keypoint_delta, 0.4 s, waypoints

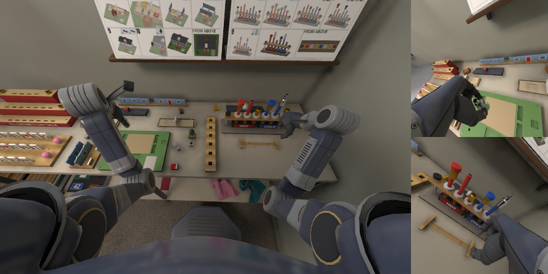R 329 481 349, -1 100 0, 4 0 100, 19, tips 16 23 124, 15 70 125, 6 43 74, -10 40 66, -22 39 60. L -325 418 358, 8 99 8, 66 1 -75, 11, tips 15 -28 124, 16 -62 125, 7 -45 62, -10 -42 56, -22 -42 51. Base. Camera 612, 0 83 56, 100 0 0

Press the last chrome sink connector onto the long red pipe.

R501500500499501504499501495t500499500i500500500m499500500r500500500l500500500 L655477514494499504512500490t502482495i503516494m500500500r500500501l501500500 B500500500
